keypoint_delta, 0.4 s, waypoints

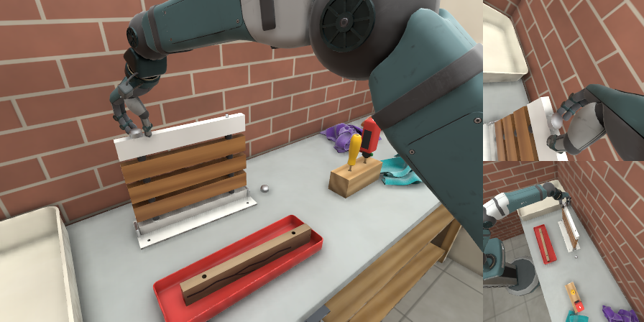R -249 225 579, 6 98 20, -88 -4 47, 39, tips 15 20 124, 24 73 125, 6 73 125. Base. Camera 527, -1 48 88, 100 3 0

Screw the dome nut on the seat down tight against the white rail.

R491503485511495519497496512t500500500i500500500m500500500 B500500500
